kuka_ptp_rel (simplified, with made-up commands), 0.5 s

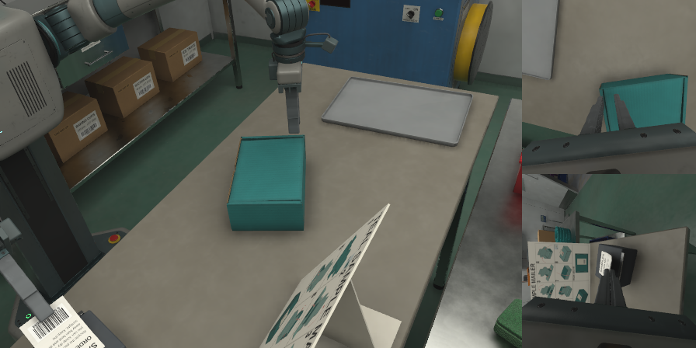R joints 114 60 -119 135 -139 75 5, 628 -325 970, 76 -12 -64, -64 10 -76, 0. L joints 113 33 -119 70 114 -83 59, 732 300 979, 0 0 -100, 47 -88 0, 25. Torso joints 620. Base. Camera 1211 -463 1580, -48 61 -64, 83 54 -10

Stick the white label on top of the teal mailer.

R: PTP_REL {A1 6.12, A2 -1.95, A3 2.29, A4 -2.00, A5 8.50, A6 -0.06, A7 -4.48}
R: GRIP(0.0)
